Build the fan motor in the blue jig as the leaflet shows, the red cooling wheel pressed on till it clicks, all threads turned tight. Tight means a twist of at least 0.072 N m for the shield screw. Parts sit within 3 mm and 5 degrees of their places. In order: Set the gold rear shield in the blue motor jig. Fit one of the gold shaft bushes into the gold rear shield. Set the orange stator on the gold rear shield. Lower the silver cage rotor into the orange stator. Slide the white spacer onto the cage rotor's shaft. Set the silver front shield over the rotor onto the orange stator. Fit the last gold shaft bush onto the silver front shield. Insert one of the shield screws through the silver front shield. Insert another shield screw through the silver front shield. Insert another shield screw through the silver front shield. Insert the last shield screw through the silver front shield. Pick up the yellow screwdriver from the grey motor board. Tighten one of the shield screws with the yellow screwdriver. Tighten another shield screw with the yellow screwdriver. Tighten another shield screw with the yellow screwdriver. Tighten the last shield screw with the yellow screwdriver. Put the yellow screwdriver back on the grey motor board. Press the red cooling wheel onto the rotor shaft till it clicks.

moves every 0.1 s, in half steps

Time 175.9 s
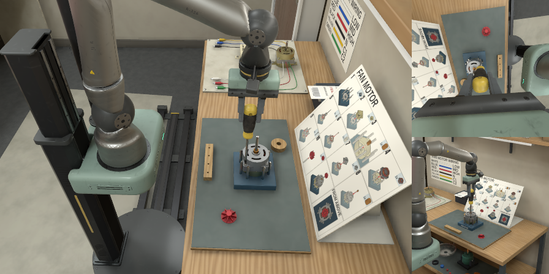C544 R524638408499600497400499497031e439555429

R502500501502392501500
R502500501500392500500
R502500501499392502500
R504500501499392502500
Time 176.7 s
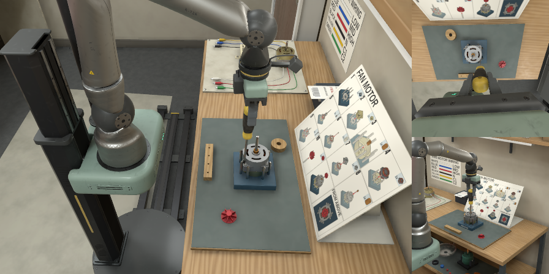C544 R525638409501600499512499401031e439555428

R499500502499392502500
R499500502500392500500
R497498501502392501500
R497498501500392500500
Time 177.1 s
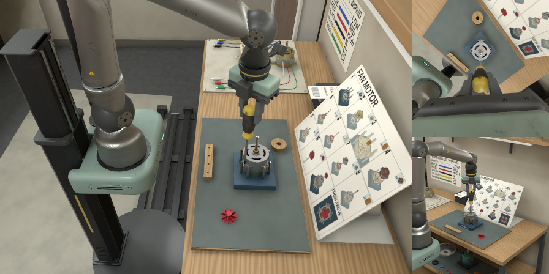C544 R525638409501600500575499434031e439555427

R497500501500392500500e499502491
R496500501500392500500
R497500501500390500500
R496500499499392502500
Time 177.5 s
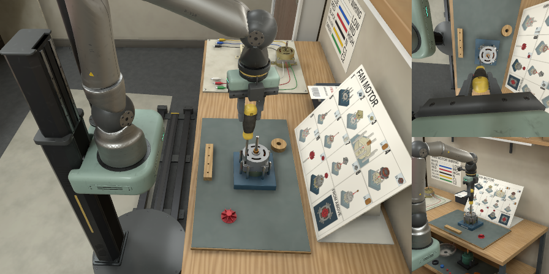C544 R524638410500600501598500522031e438555426

R498500499499392502500
R499500497500396500500
R499500497500424500500e498500489
R498500499502452501500
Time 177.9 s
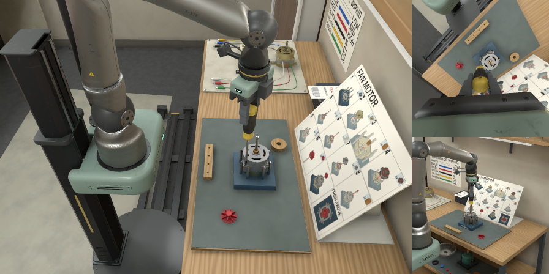C544 R523638409499600500562501578031e438555425

R500498500502464501500
R500498500500468500500
R500500500500468500500
R499498497500468500500e493502472
